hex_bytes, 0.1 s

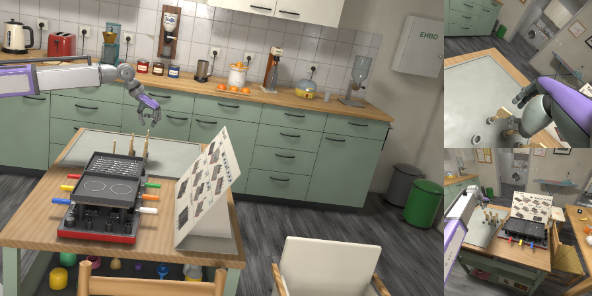R -216 553 1667, 0 100 0, 98 0 19, 23, tips 15 29 122, 24 67 123, 6 67 123, -8 32 79, -18 32 70. Base. Camera 1580, 6 34 94, 99 -17 0

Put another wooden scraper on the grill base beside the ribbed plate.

81B80F82A8087F680EC05800800800800800800800800800800800800800800800800800800
